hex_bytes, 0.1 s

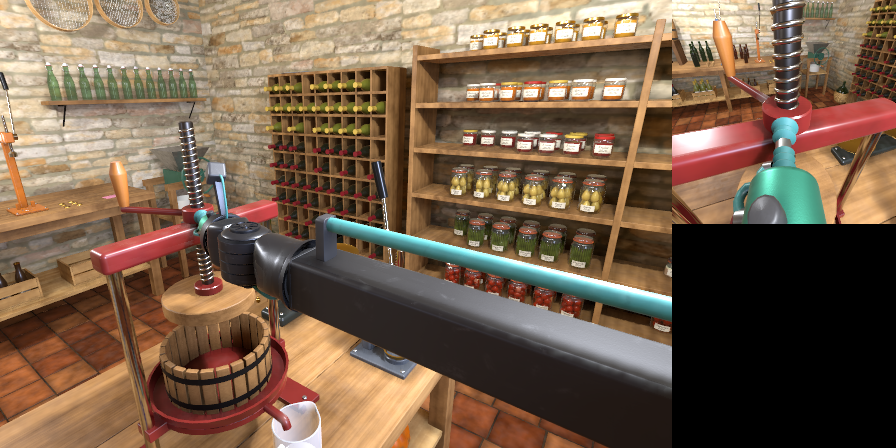R -230 184 609, -58 -2 82, 80 -23 56, 0. Camera 1403, -1 32 95, 100 2 0

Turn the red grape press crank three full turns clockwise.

8047EF80A7587DC7FCFFF
